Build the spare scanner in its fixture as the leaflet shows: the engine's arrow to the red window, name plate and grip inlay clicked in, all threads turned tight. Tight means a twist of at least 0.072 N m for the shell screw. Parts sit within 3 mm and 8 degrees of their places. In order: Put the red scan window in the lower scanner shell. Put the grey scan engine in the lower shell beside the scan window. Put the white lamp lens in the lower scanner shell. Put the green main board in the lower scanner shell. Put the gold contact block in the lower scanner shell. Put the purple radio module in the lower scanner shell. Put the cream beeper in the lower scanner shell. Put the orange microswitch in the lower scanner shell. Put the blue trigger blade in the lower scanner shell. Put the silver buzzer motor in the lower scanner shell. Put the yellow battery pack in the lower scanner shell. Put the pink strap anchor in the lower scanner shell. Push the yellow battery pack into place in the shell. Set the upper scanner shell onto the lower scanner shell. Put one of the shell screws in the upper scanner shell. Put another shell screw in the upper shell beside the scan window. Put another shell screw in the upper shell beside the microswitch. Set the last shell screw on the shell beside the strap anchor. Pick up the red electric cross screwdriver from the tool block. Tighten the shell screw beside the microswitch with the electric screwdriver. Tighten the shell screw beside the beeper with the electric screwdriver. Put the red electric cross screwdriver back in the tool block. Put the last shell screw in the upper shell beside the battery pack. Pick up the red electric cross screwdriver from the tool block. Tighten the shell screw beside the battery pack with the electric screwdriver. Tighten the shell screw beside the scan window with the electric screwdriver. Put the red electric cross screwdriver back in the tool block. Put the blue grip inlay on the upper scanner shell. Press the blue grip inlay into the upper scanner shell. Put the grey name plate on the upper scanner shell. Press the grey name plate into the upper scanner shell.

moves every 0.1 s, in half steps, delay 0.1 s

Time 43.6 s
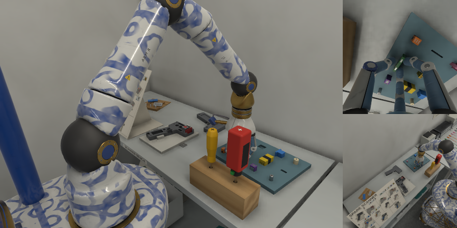C524 R551616413501600500581500559019t500482648i515509647m485508647e495498392

Rt500504500
Rt500506499
Rt500507498
Rt500506498
Rt500507498
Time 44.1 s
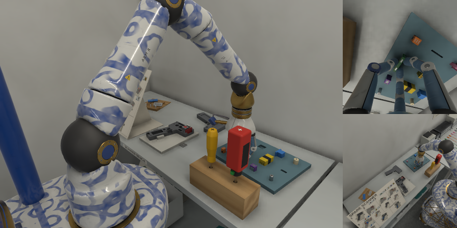C524 R551616413501600500581500559015t500488648i515509647m485509647e495498392

Rt500508497m499499500
R500496500t500508497i500498499
R500482500t500509496i501496499m499497500
R498464504t500509495i501495498m499495499
R486446520500498500500i500494499m500495499
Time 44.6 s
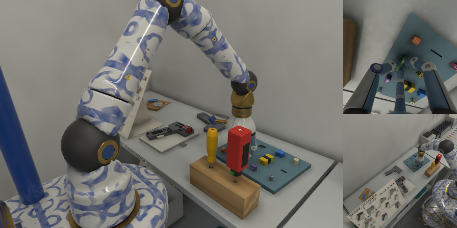C524 R551615413500600500581500559014t500492647i515511647m485510647e494498391

R472438539
R456456561499498502500
R447480576499498502500
R441492583500496500500
R439494583
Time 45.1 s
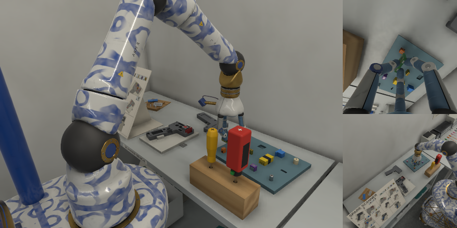C524 R542603426500600500580500560014t500492647i515510647m485510647e485493392

R440496582499498502500
R441496583501498503500
R441494583502496501500
R441494583
R441496583500498500500e469522536
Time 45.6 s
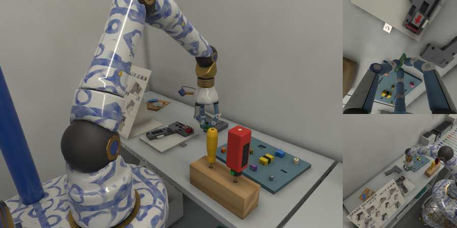C524 R526602449500600500578500562014t500492647i515510647m485510647e478496400

R442496581500498500500e471526537
R442496581502496501500e476526535
R445500575
R459520556
R476538535
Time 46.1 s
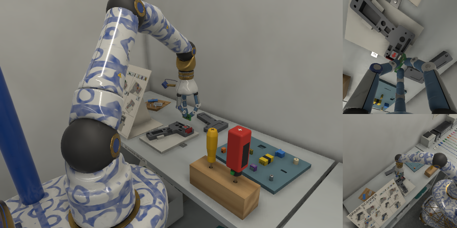C524 R510601471500600499577500564014t500492647i515510647m485510647e471503410

R491538513
R498528504
R500514500
hold
R499500497
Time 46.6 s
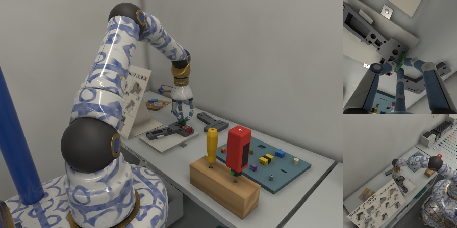C524 R507609476500600500577500564014t500492647i515510647m485510647e470508414

hold
hold
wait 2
R498500499
R496502500
R496504500
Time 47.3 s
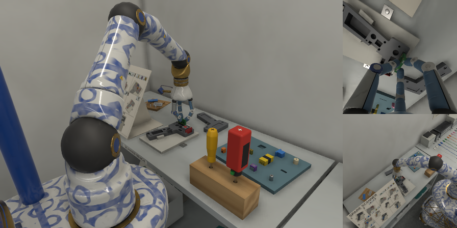C524 R507609476500600500577500564014t500492647i515510647m485510647e470508414

R498506499
R503504499
R503504499
R500506500
R500506500
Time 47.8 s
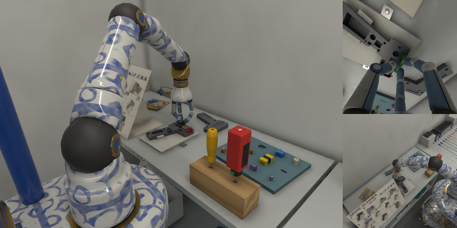C524 R507611476500600500577500564014t500492647i515510647m485510647e470508414

hold
hold
hold
R500504500
R500508500
R500510500
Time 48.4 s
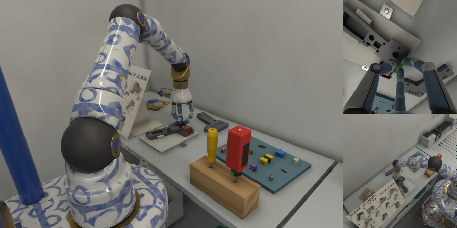C524 R507612476500600500577500564014t500492647i515510647m485510647e471509415

R500508500
hold
R500502500
hold
hold
Rt500497500i502498500m498499500
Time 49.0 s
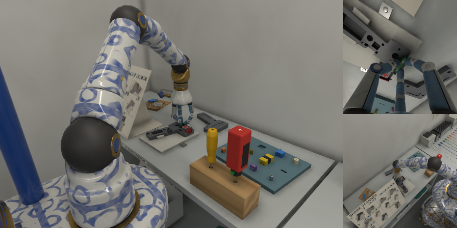C524 R507614476500600500577500564014t500492647i515510647m485510647e471510415

Ri504498500
Rt500497500i505497500
Rt500497499
Rt500497499
Rt500497499i500499499
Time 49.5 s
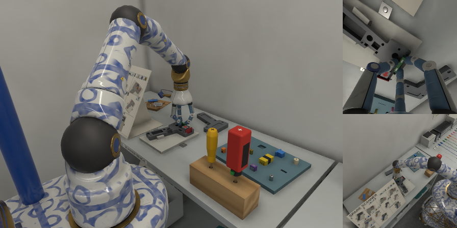C524 R507614476500600500577500564019t500487646i519509647m484510647e471510415

Rt500496500i498500499
hold
hold
R499482497t500498501i497500501
R505466494i496500501m499499500
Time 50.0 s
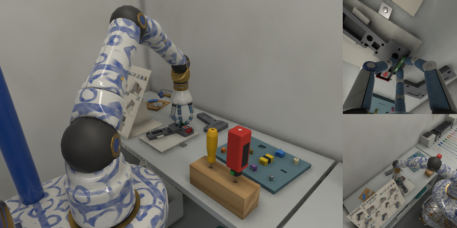C524 R507612476500600500577500564022t500482646i517510646m483510647e471509415

R527462478
R550470458498502499500t500499500i499500500
R566480443498504499500i501500500
R573490438
R576496437500502500500i502500500
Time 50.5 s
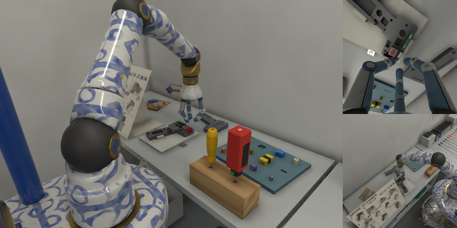C524 R520605464500600500578500563022t500481647i515510647m483509647e476503408

R576498437500504500500
R574498436
R574498436500502500500
R576496437500504500500
R574496436e533502483
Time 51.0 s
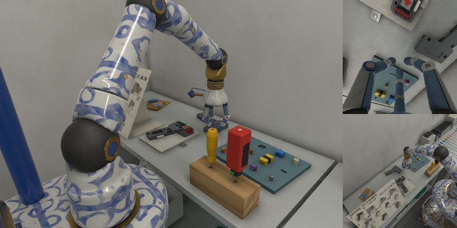C524 R540605446500600500580500560023t500481647i517510647m483509647e487501401

R575496434500502500500e533504483
R574496436500502500500
R576496437498504499500
R572500440
R558516451501502498500
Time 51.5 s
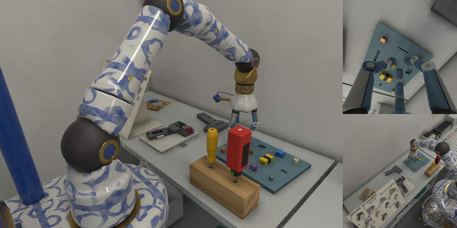C524 R559604430500600499581501559023t500481647i517510647m483509647e495502397

R539532466501502498500
R520534483
R507528495
R501514498
hold
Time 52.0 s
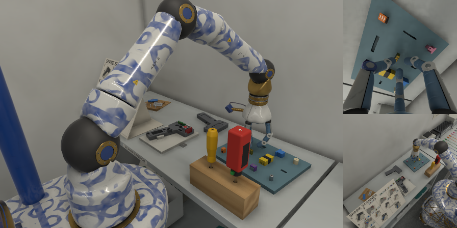C524 R566611424500600500582500558023t500481647i517510647m483509647e502507396

hold
Rt500495500i492495500m509496500
Ri490494500m510495500
hold
Rt500498500i495497499
hold
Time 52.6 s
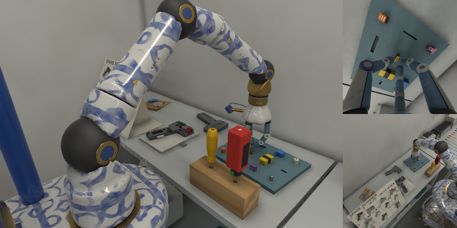C524 R566611424500600500582500558013t500476647i508505647m491505647e502507396

hold
Rm501500500
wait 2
R500512500
R500524500
R496524498
R493516496
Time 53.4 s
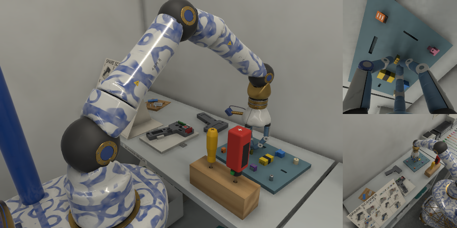C524 R566615424500600500582500558012t500475647i507504647m492504647e503508397

R495508497
hold
hold
hold
Rt500503501
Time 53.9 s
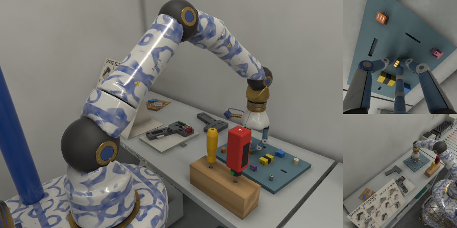C524 R565616423500600500582500558012t500475647i507504647m492504647e503508397

hold
hold
R500500500t500504500
Rt500505500
Rt500505500
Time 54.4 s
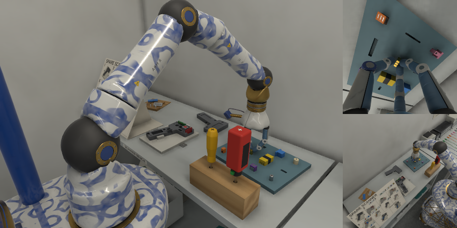C524 R565616423500600500582500558009t500480648i507504647m492504647e503508397

Rt500506499
Rt500507498
Rt500509497i499499499m501499499
Rt500510495m501498498
Ri498497498m502496498
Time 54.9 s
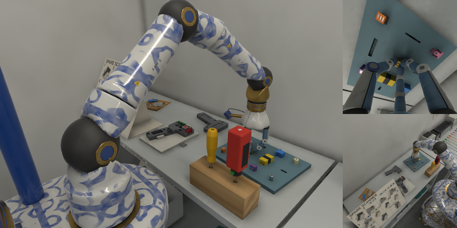C524 R565616423500600500582500558006t500486647i507506647m493506647e503508397

Ri498494498m502494498
R500496500i498493497m502493498
R500482500
R496466503
R483446512
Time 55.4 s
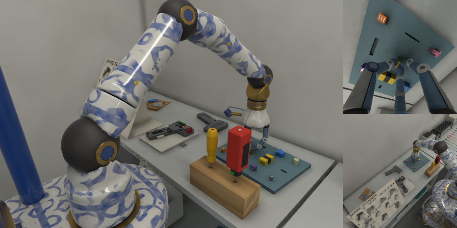C524 R565613424500600500582500558006t500486647i507505646m493505647e502507396

R463436524
R440454540500498500500
R424478550499496502500
R420490554499496502500
R419494556
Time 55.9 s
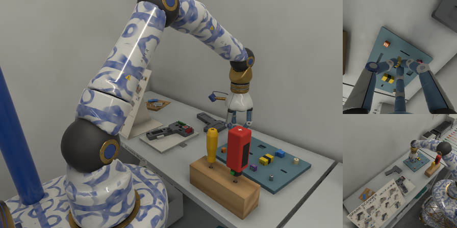C524 R549603435500600500580500560006t500486647i507505646m493505647e490499396

R417496555499496502500
R416496557
R417494555500496500500e454494517
R417494555500496500500e454496517
R417494555e459498515
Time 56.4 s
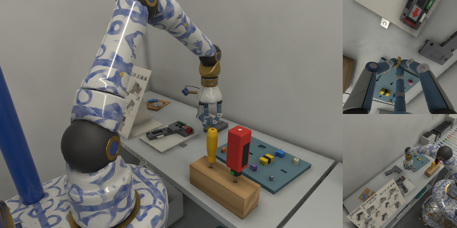C524 R526601450501600500578500562006t500486647i507505646m493505647e477497401

R420496554502496501500e462500513
R420498554
R424502550499496502500
R445520535
R471536519
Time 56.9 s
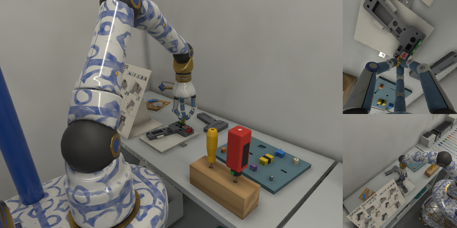C524 R507603463500600499576500564006t500486647i507505646m493505647e469498405

R488536510
R496528503
R500516500
hold
hold
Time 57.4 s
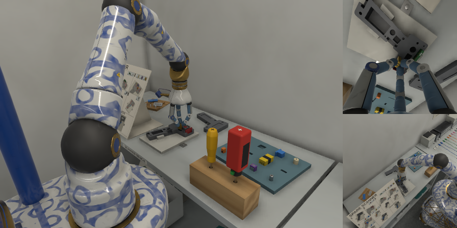C524 R505609465500600500576500565006t500486647i507505646m493505647e469501408

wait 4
R500500500500498500500
R498502499500496500500
R498502499500494500500
R500502500
R503502499500498500500
